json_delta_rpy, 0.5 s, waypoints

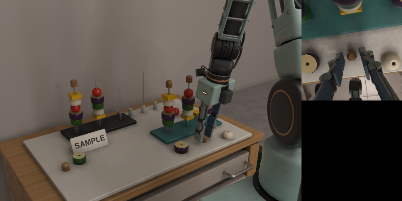R 439 -154 44, 17 3 -98, 16 -99 0, 33. Base. Camera -242 476 517, 78 -50 -37, -54 -84 0

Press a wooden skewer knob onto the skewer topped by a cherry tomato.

{"arm": {"position": {"x": 0.1, "y": -0.1, "z": -7.3}, "rotation": {"roll": 0.3, "pitch": -0.3, "yaw": 0.0}}, "base": {"forward": 0.1, "left": 0.1, "turn_left": 0.0}}
